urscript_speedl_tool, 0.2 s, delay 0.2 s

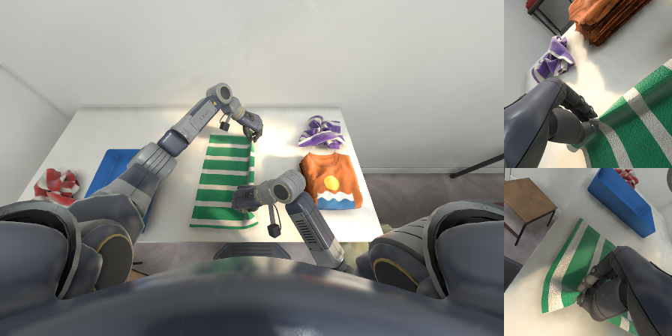R -25 590 148, 1 100 0, -100 1 8, 0, tips 15 32 124, 21 48 125, 4 46 125, -13 47 122, -27 49 109. L 4 589 456, 1 100 0, -100 1 8, 0, tips 16 -39 125, 21 -54 126, 5 -50 127, -13 -47 122, -28 -49 109. Base. Head 0 62. Camera 645, 0 88 47, 100 0 0

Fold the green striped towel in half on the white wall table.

speedl(in_tool([0.003, 0.093, -0.018, 0.31, -0.04, 0.00]), a=5) # right
rq_move(255) # right
set_thumb([0.000, 0.000, 0.000]) # right
set_index([0.000, 0.000, 0.000]) # right
set_middle([0.000, 0.000, 0.000]) # right
set_ring([0.000, 0.000, 0.000]) # right
set_little([0.000, 0.000, 0.000]) # right
speedl(in_tool([0.001, 0.098, -0.024, 0.31, -0.07, 0.00]), a=5) # left
rq_move(255) # left
set_thumb([0.000, 0.000, 0.000]) # left
set_index([0.000, 0.000, 0.000]) # left
set_middle([0.000, 0.000, 0.000]) # left
set_ring([0.000, 0.000, 0.000]) # left
set_little([0.000, 0.000, 0.000]) # left
set_base([0.000, 0.000, 0.00])
set_head([0.00, 0.00])
